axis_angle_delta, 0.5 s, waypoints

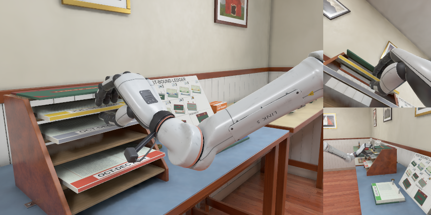R 853 538 247, 97 9 -24, 23 2 97, 16, tips 22 31 176, 29 67 172, 7 68 170, -17 68 165, -39 81 155. Base. Camera 241 855 351, 74 -64 -18, -66 -75 -2

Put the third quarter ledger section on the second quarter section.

position: 0.0 0.0 0.0; gripper: 0.1; thumb: -0.5 1.6 0.2; index: -0.1 -0.7 -0.5; middle: 0.1 -0.9 -0.8; ring: 0.0 0.0 0.0; little: 0.0 0.1 0.0
base: 0.0 0.0 0.0
